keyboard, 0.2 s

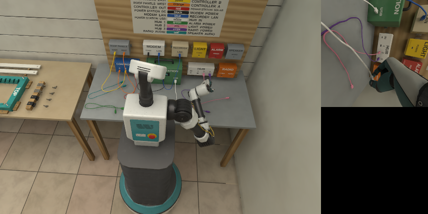R 388 1199 1067, 75 63 21, -36 12 92, 1, tips 14 36 125, 16 58 126, 7 45 63, -10 43 57, -22 42 52. Base. Camera 2168, 1 80 60, 100 -1 0

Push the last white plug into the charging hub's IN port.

> a2 r1 x1
